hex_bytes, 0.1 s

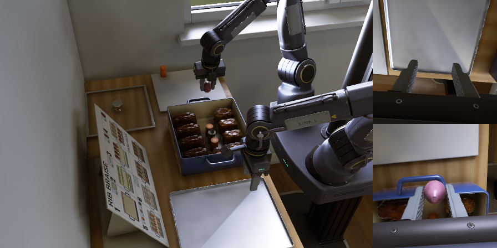R 83 936 1209, -4 98 18, 98 0 21, 32. L 187 893 718, 0 100 0, -21 0 98, 53. Base. Camera 1946, 0 68 73, 100 0 0

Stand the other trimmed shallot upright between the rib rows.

6DF7C3800800800800C0480080080080080080085B800800800
